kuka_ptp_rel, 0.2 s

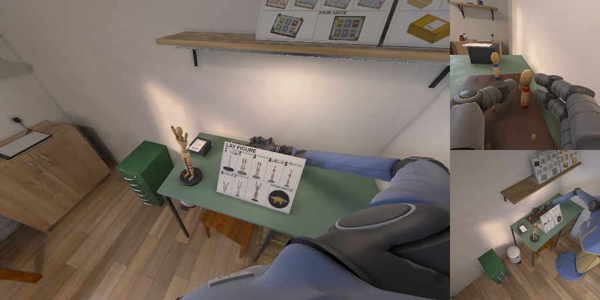R joints 21 71 -55 88 13 26 156, 817 -521 62, 79 59 -16, 59 -80 0, 30, tips 0 -27 177, 15 25 178, -15 25 178. Torso joints 860. Base. Head -22 44. Camera 131 -42 780, 67 -27 -69, -38 -93 0

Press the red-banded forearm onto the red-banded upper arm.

PTP_REL {A1 -0.32, A2 -0.98, A3 -0.07, A4 -1.00, A5 0.05, A6 0.06, A7 -0.65}
GRIP(30.0)
